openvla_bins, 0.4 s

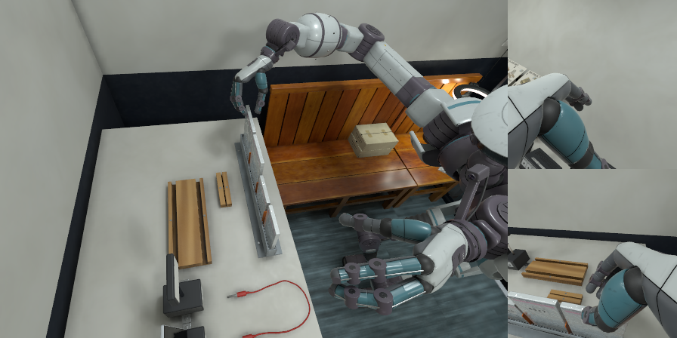R -10 -204 898, 4 93 36, -99 9 -12, 25, tips 22 35 153, 30 81 155, 5 81 155. L 143 119 410, -93 -2 38, 35 -40 85, 119, tips 21 14 152, 30 -130 154, 6 -130 154. Base. Camera 848, 8 -60 -80

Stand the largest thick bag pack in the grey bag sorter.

139 106 121 128 128 128 80 128 122 128 128 134 128 128 134 128 128 128 128 128 128 128 255 128 128 128 128 128 128 128 128 128 128 128 128
